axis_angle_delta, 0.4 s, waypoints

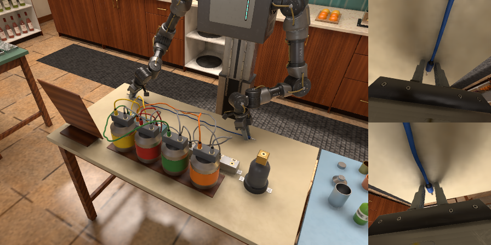R 311 -518 15, -4 -52 -85, 100 -8 0, 24. L 316 229 15, 0 36 -93, -100 -1 0, 24. Base. Camera 1361 451 935, -67 -38 -63, -50 87 0

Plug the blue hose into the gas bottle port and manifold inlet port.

right position: 0.1 0.0 0.0; rotation: 0.65 0.64 0.41 0.2; gripper: 0.0
left position: 0.0 0.0 -0.2; rotation: -0.20 0.97 -0.14 0.4; gripper: 0.0
base: 0.0 0.0 0.0
